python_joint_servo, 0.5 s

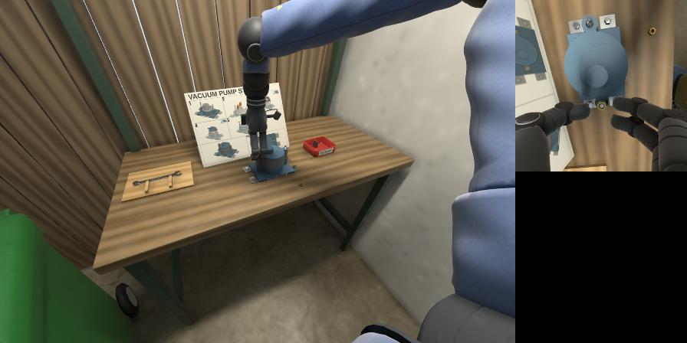R joints 131 31 -121 113 -69 28 -11, 698 -143 95, 0 1 -100, -100 3 0, 31, tips 0 -28 159, 15 26 160, -15 26 160. Torso joints 497. Base. Head -13 39. Camera 139 -24 473, 76 -17 -63, -22 -98 0
arm.servo_j([2.279, 0.545, -2.114, 1.968, -1.201, 0.490, -0.188])
arm.gripper.move(0.031)
arm.move_thumb(0.000, -0.028, 0.159)
arm.move_index(0.015, 0.026, 0.160)
arm.move_middle(-0.015, 0.026, 0.160)
torso.move(0.497)
base.move(0.000, 0.000, 0.000)
head.move(-0.223, 0.680)

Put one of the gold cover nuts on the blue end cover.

arm.servo_j([2.279, 0.544, -2.113, 1.967, -1.201, 0.491, -0.186])
arm.gripper.move(0.016)
arm.move_thumb(0.000, -0.021, 0.159)
arm.move_index(0.015, 0.018, 0.160)
arm.move_middle(-0.015, 0.017, 0.160)
